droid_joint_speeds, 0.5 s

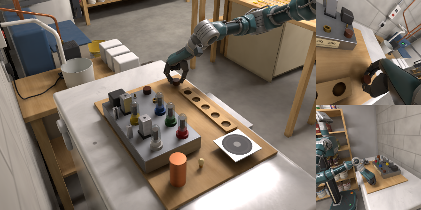R joints -1 59 -1 114 31 -77 54, 477 -400 37, 1 0 -100, 86 -52 1, 21, tips 15 29 124, 24 65 126, 6 65 125, -10 40 62, -21 39 56. Torso joints 712. Base. Camera 854 516 652, -25 -76 -60, -94 34 -4

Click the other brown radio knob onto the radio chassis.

[0.97, -0.40, -0.52, -0.27, -0.36, -0.77, 0.30, 0.93, 0.000, 0.000, 0.000, 0.000, 0.000, 0.000, 0.000, 0.000, 0.000, 0.000, 0.000, -0.005, -0.001, 0.000, -0.003, 0.000, 0.000, 0.000, 0.000]
